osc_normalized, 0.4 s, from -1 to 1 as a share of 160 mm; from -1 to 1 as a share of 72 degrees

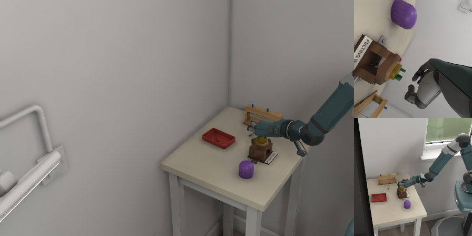R 607 56 120, 83 -46 -30, 50 87 4, 5, tips 18 32 106, 18 62 108, 7 43 74. Camera -292 991 923, 72 -46 -51, -56 -82 -5

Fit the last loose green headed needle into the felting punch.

[0.262, -0.126, -0.100, 0.334, 0.236, -0.185, 0.88, 0.000, 0.000, 0.000, 0.000, 0.000, 0.000, 0.000, 0.000, 0.000]
